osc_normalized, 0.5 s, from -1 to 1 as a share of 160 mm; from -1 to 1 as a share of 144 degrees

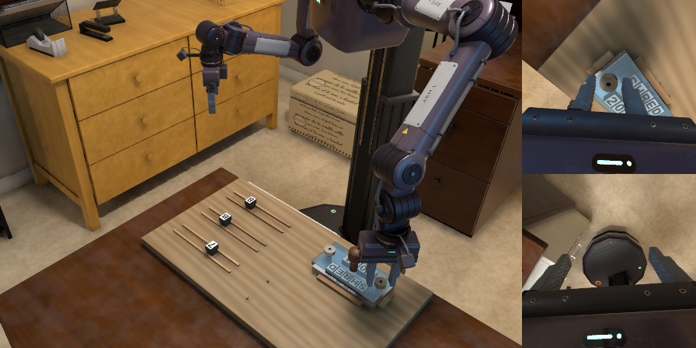R 418 -146 892, 0 0 -100, -34 -94 0, 110. L 280 622 836, 0 0 -100, 94 -34 0, 36. Base. Camera 778 1218 1656, -28 -75 -60, -94 35 1

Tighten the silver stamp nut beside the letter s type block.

[0.000, 0.000, 0.000, 0.000, 0.000, 0.000, -1.00, 0.001, 0.006, -0.025, -0.002, 0.001, 0.005, 0.70, 0.000, 0.000, 0.000]
